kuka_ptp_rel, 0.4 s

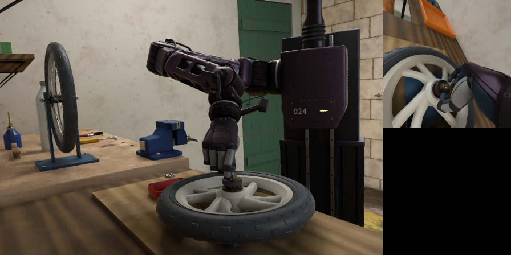R joints 110 43 -118 118 59 -55 74, 504 -98 104, -1 0 -100, 97 24 -1, 17, tips 14 18 91, 14 60 92, 5 36 62, -8 34 56, -18 33 50. Torso joints 636. Base. Camera 1036 119 278, -87 -48 -12, -48 88 -6

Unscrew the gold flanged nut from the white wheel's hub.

PTP_REL {A1 7.32, A2 -17.87, A3 -9.16, A4 -4.74, A5 12.21, A6 -18.18, A7 45.41}
GRIP(17.2)
